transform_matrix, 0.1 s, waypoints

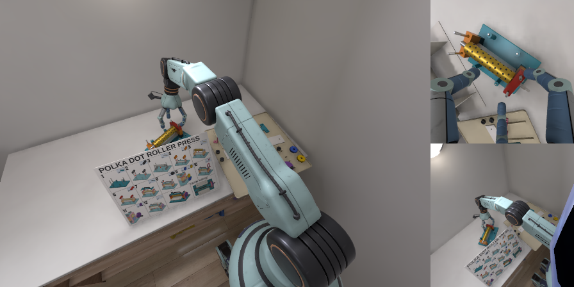R 636 128 134, -15 27 -95, 47 -83 -31, 86, tips 0 -52 146, 43 26 147, -45 25 147. Base. Head -26 54. Camera 37 178 732, 52 -25 -81, -44 -90 0
matrix: 0.872 0.465 -0.150 0.636 0.489 -0.831 0.267 0.128 0.000 -0.306 -0.952 0.134; gripper: 0.086; thumb: 0.000 -0.052 0.146; index: 0.043 0.026 0.147; middle: -0.045 0.025 0.147
base: 0.000 0.000 0.000
head: -0.452 0.948

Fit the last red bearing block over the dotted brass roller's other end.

matrix: 0.872 0.465 -0.150 0.636 0.489 -0.831 0.267 0.127 0.000 -0.306 -0.952 0.135; gripper: 0.077; thumb: 0.000 -0.046 0.146; index: 0.038 0.022 0.147; middle: -0.039 0.022 0.147
base: -0.001 0.000 0.000
head: -0.453 0.942
